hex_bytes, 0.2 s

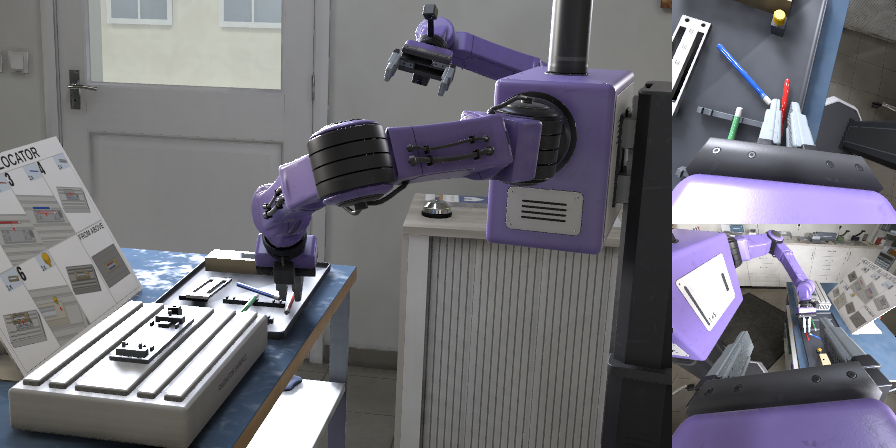R 153 145 1791, -26 32 -91, -96 -22 20, 94. L -65 477 1513, 5 80 60, 100 0 -8, 14. Camera 1364, 1 23 97, 100 -2 0

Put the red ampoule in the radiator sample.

8008008008008008000007F4803812800800800DAC
